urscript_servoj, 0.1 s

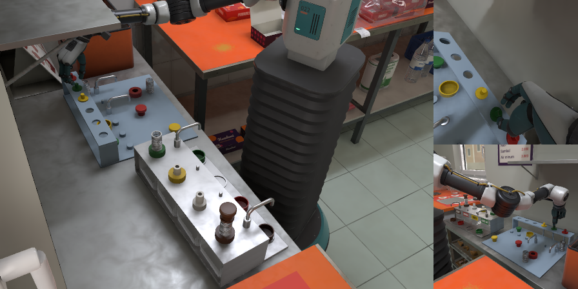R joints 22 60 61 68 -60 -23, 449 -673 942, 1 0 -100, 100 -9 1, 27, tips 15 26 124, 24 68 125, 7 68 126, -10 40 66, -22 39 60. Torso joints 395. Base. Camera 1298 416 1834, -65 -37 -67, -55 83 7
servoj([0.3876, 1.0478, 1.0611, 1.1810, -1.0527, -0.4049])
rq_move(184)
set_thumb([0.015, 0.026, 0.124])
set_index([0.024, 0.068, 0.125])
set_middle([0.007, 0.068, 0.126])
set_ring([-0.010, 0.040, 0.066])
set_little([-0.022, 0.039, 0.060])
set_torso([0.395])
set_base([0.000, 0.000, 0.0000])

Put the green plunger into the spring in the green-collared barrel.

servoj([0.3950, 1.0332, 1.0430, 1.1716, -1.0460, -0.4193])
rq_move(183)
set_ring([-0.010, 0.041, 0.067])
set_little([-0.021, 0.040, 0.060])
